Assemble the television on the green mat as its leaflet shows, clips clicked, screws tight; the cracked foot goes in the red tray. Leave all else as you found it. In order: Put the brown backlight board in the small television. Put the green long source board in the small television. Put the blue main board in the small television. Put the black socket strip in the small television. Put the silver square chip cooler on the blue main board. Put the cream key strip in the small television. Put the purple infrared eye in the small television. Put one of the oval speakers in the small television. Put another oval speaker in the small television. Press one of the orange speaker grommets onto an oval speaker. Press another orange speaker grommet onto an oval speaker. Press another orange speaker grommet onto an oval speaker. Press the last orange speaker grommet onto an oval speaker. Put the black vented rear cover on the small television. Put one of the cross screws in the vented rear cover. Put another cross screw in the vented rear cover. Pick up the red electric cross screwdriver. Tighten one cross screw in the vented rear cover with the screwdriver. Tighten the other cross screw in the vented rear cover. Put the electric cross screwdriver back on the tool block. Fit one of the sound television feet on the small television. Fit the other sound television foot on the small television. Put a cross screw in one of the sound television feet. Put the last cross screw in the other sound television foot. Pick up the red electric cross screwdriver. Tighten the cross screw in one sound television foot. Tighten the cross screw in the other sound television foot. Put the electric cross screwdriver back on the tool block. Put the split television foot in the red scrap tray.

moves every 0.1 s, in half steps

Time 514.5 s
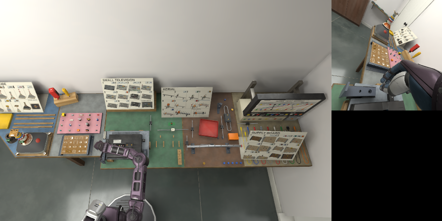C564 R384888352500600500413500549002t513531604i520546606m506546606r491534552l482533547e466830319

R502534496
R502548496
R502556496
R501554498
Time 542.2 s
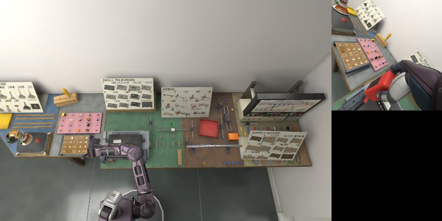C564 R383862350501600500460501592036t513515605i518563605m505563605r490563602l476559592e460811325

R501506498
R501510498
hold
hold
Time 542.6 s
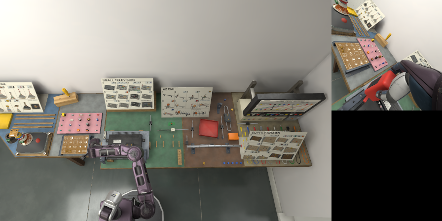C564 R383862350501600500460500592036t515515605i516564605m504563605r490562602l476559592e460811325

R498510499
Rt500535487
hold
hold
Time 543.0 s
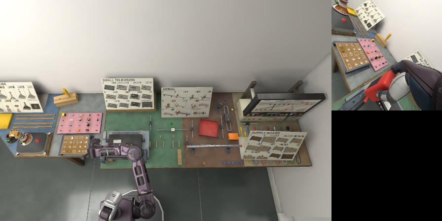C564 R383862350501600500460500592036t515515604i516564605m504563605r490562602l476559592e460811325

R500510500
hold
hold
R501510498
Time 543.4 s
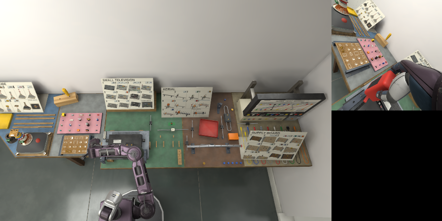C564 R383862350501600500460500592036t514515604i516563605m504563605r490562602l476559592e460811325

hold
R500512500t500535487
hold
R500510500
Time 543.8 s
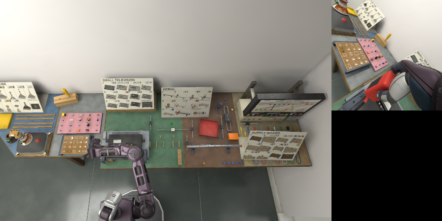C564 R383863350501600500460500592036t513515604i516563605m504563605r490563602l476559592e460812325

hold
hold
hold
R498510499
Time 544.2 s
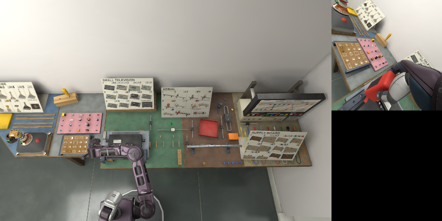C564 R383863350501600500460500592036t513515604i516563605m504563605r490563602l476559592e460812325

hold
hold
R501512498
hold
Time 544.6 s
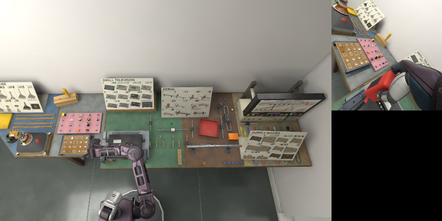C564 R383863350501600500460500592036t513515604i516563605m504563605r490563602l476559592e460812325

R500510500
R500510500
hold
Rt500535487i501480495
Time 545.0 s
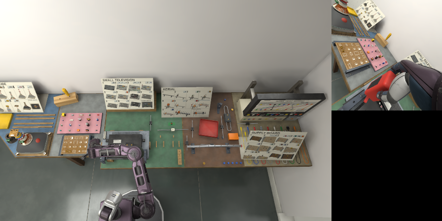C564 R383863350501600500460500592036t513515604i516563605m504563605r490563602l476559592e460812325

R500510500
hold
hold
hold
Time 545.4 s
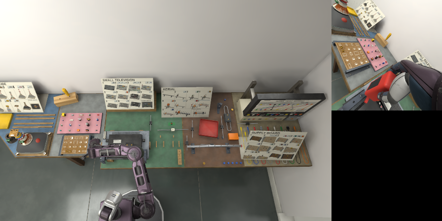C564 R383863350501600500460500592036t510514604i518563605m505563605r490564602l476559592e460812325

R501512498
Rt504535487i499481495
R500510500
R498510499
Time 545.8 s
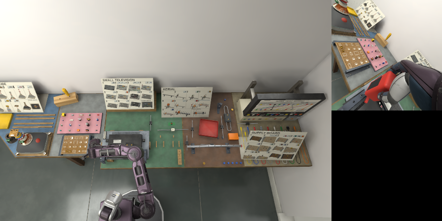C564 R383863350501600501460500592036t510514604i518563605m505563605r490564602l476559592e460812325

R498510499
Rt505535487m499489497
hold
R501512498
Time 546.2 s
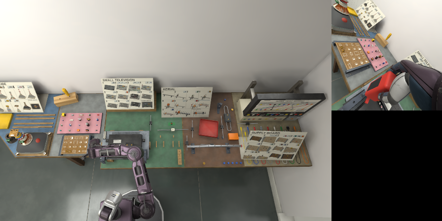C564 R383863350501600501459500591036t508514604i518562605m504564605r490565602l476559592e460812325

Rt509536488i499483496r500494499
hold
Rt517536488i499485496r500493499
R504510502t521537488i498487497
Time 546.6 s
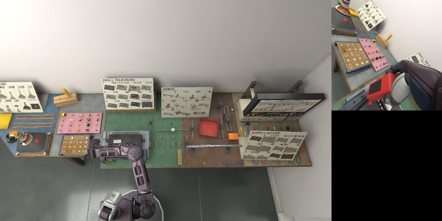C564 R382864350501600501458500591034t499515602i519559605m505564605r490568602l476559592e460812325

Rt524537488
Rt525537487
Rt526538486
hold
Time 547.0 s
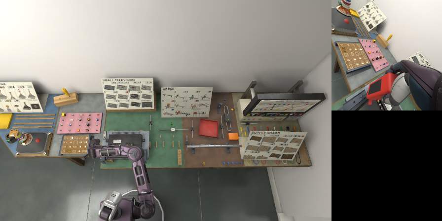C564 R383864350501600501457500590035t500514603i518559605m505564605r490568602l476559592e461812326

hold
R502512501
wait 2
R502508501
R502504501t525538486i498486496m497487497r499493499
R502502501498496499500
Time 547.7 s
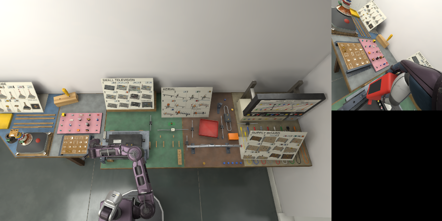C564 R383863350501600501457500590035t501514603i518559605m505565605r489567602l476559592e461812326

R503500499498486499500
R504498497498478499500
R504498497498474499500e519514507
R502496496500472500500e520528510
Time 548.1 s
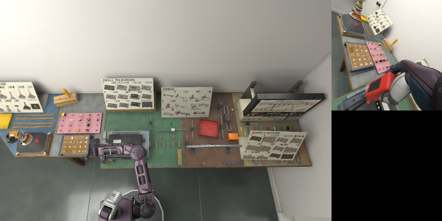C564 R383863350501600500445500584036t506514604i518561605m504564605r488566602l476559592e464814327

R502494496500474500500
R499492497500474500500t518537485i498482495m499488497r501495499
R499492497500476500500
R500490496500476500500
